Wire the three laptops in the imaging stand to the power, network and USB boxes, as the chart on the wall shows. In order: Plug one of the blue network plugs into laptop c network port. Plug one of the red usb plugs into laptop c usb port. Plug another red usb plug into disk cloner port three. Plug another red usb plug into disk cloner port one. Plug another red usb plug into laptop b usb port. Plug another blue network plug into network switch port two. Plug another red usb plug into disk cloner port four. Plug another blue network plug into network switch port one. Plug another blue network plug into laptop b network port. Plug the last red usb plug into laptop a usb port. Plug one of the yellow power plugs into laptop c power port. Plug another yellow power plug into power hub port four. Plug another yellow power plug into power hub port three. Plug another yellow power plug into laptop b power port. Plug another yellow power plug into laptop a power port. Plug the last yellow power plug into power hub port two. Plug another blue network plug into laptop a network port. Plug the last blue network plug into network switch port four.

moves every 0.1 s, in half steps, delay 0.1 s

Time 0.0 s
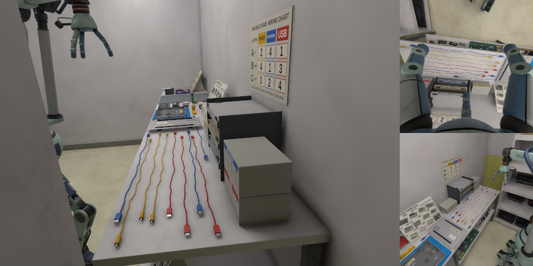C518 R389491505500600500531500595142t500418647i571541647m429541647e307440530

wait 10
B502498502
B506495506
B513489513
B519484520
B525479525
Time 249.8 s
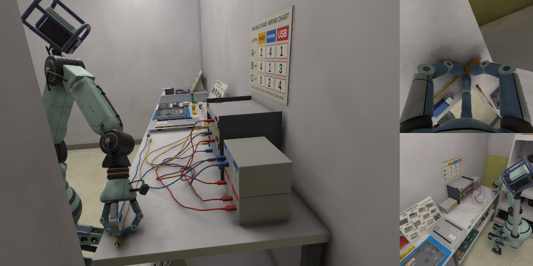C518 R442609379505586449418475449014t500485632i514507631m488508632e387506460

hold
R498508499t500504500i501501501m504497500
R498510499
Rt500504500m504497500
Rt500504500m504497500
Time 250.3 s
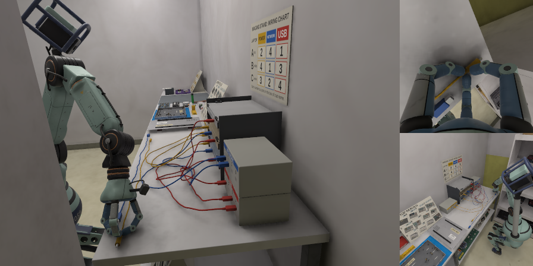C518 R442609379505586449418475449010t500488632i514507631m491506632e387506460

Rt500499500i501502501m504497500
Rt500501500i499500501m501499499
R497502497t500503498i495498498m504497496
R498494499
R500482497
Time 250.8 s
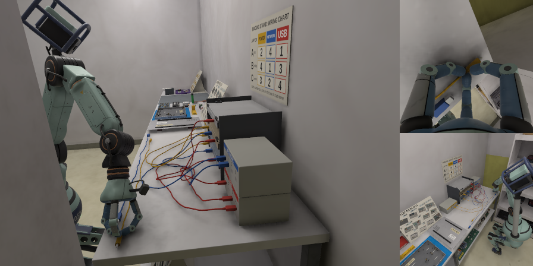C518 R441609379505586449418475449007t500489632i514507631m493505632e387506460

R501470498m504496496
R500466503t500504498i497499499m505496496
R499468504m506495495
R500482503t500505497
R500494500t500503498i501500501m504496497
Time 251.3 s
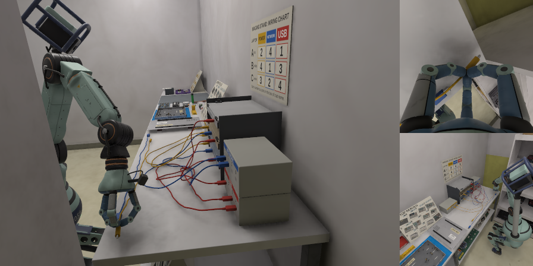C518 R441602380505586449418475449003t500490632i509505629m494506632e384503462

hold
hold
R502484504498500499500t500504498i499500500m505495496
R504466508497498495500t500505497i498499499m506494495
R504448514495494493500
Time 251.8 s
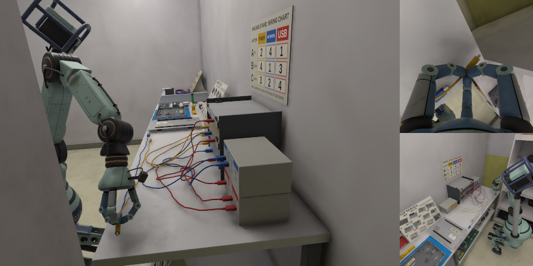C518 R442599380505586449418475449003t500491632i509505629m494506632e383503463

R506438521494490495500t500504498i500500501m505495496
R514430537493484496500i499500500m506494496
R519428555493480496500t500505497m506494495
R527440574497476497500i498499499m507494495
R531460585500472500500i499500500m506494496
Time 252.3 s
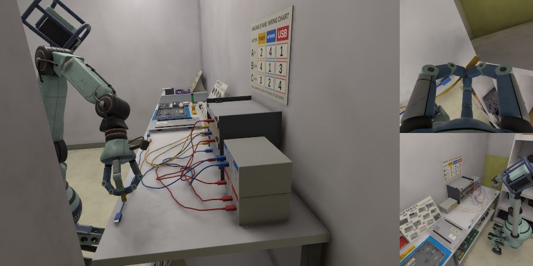C518 R446582390517582445424475440002t500491632i508505629m494506633e373497472

R536476592500470503500t500505497i498499499m507494495
R536482595502470504500t500506497m507493494
R538486596502468504500t500507496i496498498m508493493
R538486596503468503500t500507495i495497497m509492492
R536486597503468503500t500507495
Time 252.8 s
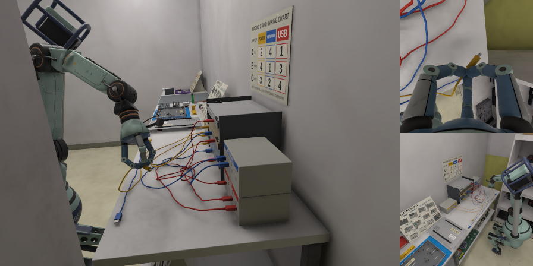C518 R455575416529582452445473421001t500492633i508504630m494506633e364494480

R535486596503468503500m510491492
R536484597503466503500
R535484596503466503500
R531480598502466501500
R525476598501466498500
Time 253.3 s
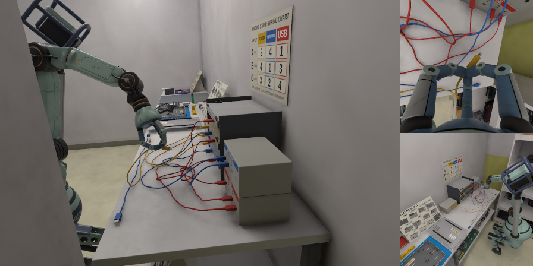C518 R465571443540584463472473408000t500492633i508503630m495506634e359492481

R519470596503468497500
R516466596503468497500
R515466598501466498500
R514468597501466498500
R518472598503468497500
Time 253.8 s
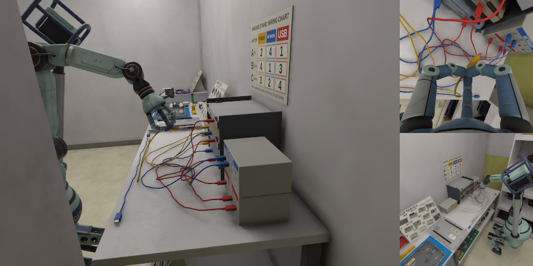C518 R470562469551583477501473404000t500492633i508503630m495506634e353491481

R525476598501468498500
R534484598500468500500
R539490594500470500500
R541494591500474500500
R541498586500476500500
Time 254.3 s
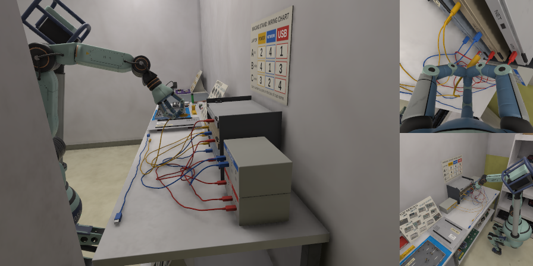C518 R478557496556582491527472408000t500492633i508503630m495506634e358492480

R541500573501478498500
R538500560501482498500
R537500546501488498500
R539502535t500507496i496499498m508492493
R536504519501498496500t500506497i498500499m507493494
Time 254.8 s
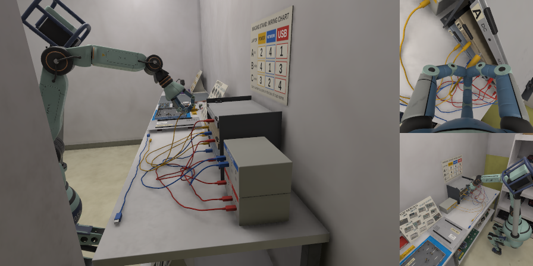C518 R488557513557582500541472413000t500492633i508503630m495506634e370496484

R529504509
R517502501t500506496i497499498
Rt500504497i499500499m505493495
R500500500
hold
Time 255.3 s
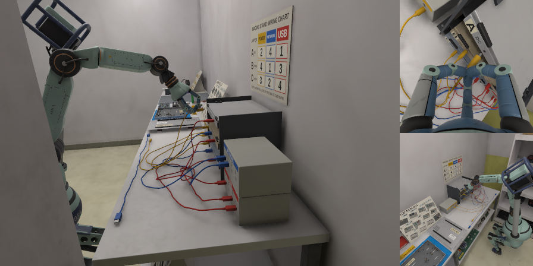C518 R493558515558581500541472413001t500492633i508504630m495507634e375498486

R500500500
R504500501500502500500
R510498500500504500500
R511500499500504500500
R510502498500504500500
R507506498
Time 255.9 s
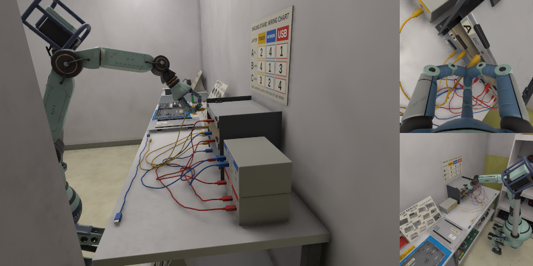C518 R495557515558581499539472412001t500492633i508504630m495506634e377499487

R505506497
R507506495
R506502499500502500500
R506498505500506500500
R508496506499508502500
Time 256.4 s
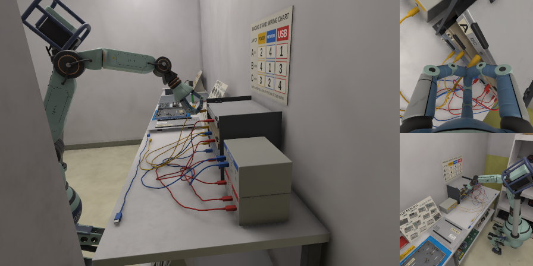C518 R497559514558581498537472412001t500492633i508504630m495506634e378499487

R511498506497510500500t500505497
R513500506i497499499m507493494
R513500503t500506496i496499498m508492493
R514502501t500507496i496498498
R517502501t500508495i495498497m510492492
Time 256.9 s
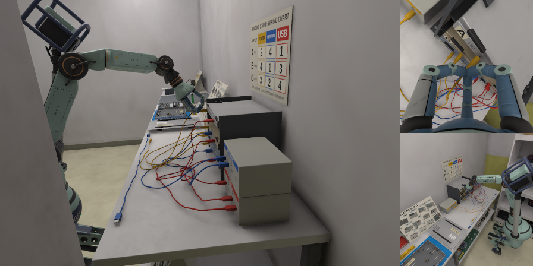C518 R498558515557582494532471410001t500492633i508504630m494506634e381501489

Ri495498496m511491490
hold
Rm511491491
R510502500
hold
R508502499
R498500499t500505496i498500498m507494493
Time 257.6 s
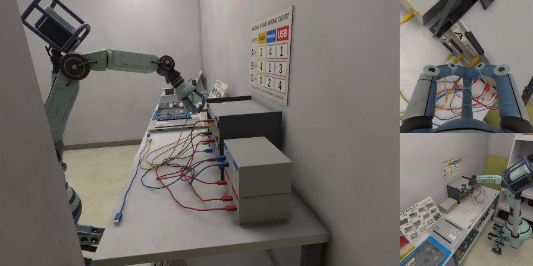C518 R499558515557582494532471410001t500492633i507503630m494506634e382502489

R484498497t500496499i505503501m498499497
R466486498t500488500i510507502m489504498
R450472498t500487500i510507502m487505499
R441476509499490504500i508505502m489505501
R438496522497478510500i504502501
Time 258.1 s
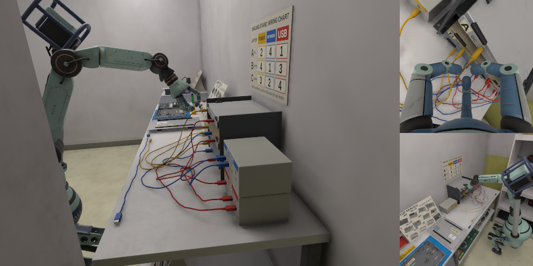C518 R491554515558581495533471410021t500481633i516509632m485509632e376498487

R438516534494464513500m498501501
R437532542496452515500
R435540545496448515500
R435542545497444513500
R433542546497442510500
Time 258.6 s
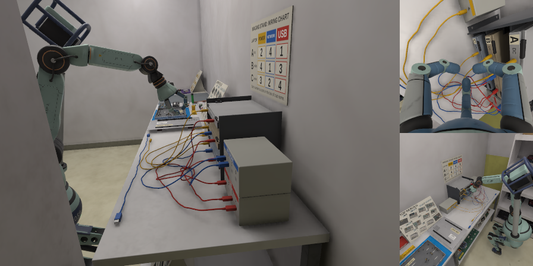C518 R473561526547588511568472432027t500478632i518510632m481511633e366495483

R435544547498444509500
R432544551501444508500
R434546552503442505500
R437548552505442504500
R437550554504442501500
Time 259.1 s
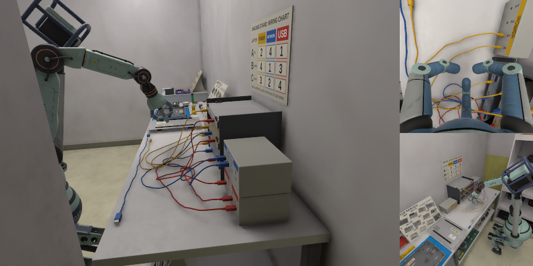C518 R455574539531590531594476477027t500479632i518510632m481511633e362493481

R437552557506444499500
R436554559508444499500
R440552557508446499500
R444552555508448496500
R451550550508454496500
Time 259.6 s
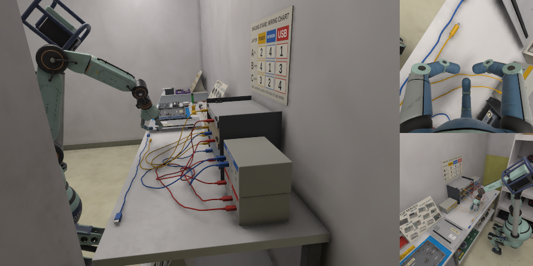C518 R438587555512588547594475525027t500479632i518510632m481511633e364494483

R457550542508460496500
R468548533506470499500
R477548522503480503500
R487544513499490504500
R496534505498496506500
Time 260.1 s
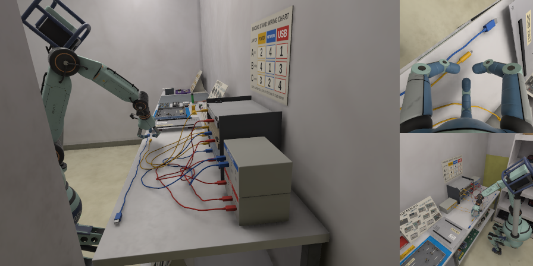C518 R428601565498585552582472549027t500479632i518511632m481511633e372497488

R499520502
R500508500499500502500
hold
hold
R500502500t500506500i496498500m505497500
R497504503
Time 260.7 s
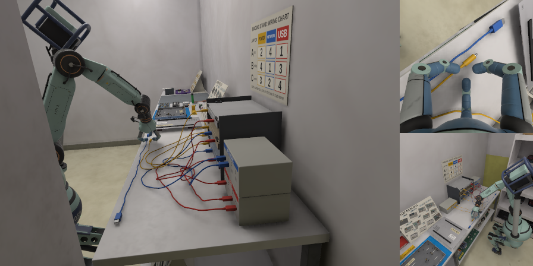C518 R428604565496586551583475550027t500479632i518511632m481511633e375498491

R498506506500502500500i496498500
R498508506t500500499i498499499m502499498
R496508505t500502498i496497497m505497497
R496508505498500499500t500499500i499499500m501499500
R496508505t500502499i496498498m504498498
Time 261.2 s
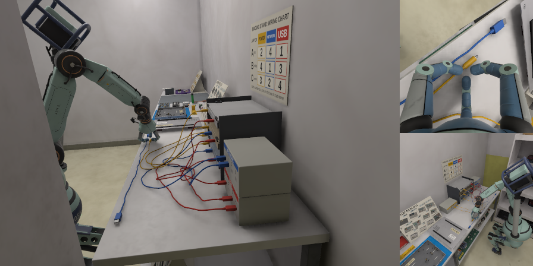C518 R427606566496586551583475550016t500484631i514508631m487508631e376499491

R497510503t500504498i494497497m506497497
R500510500t500500501i500500501m500500501
R500510500t500499502m497502503
R500510500i504502503
R500510500
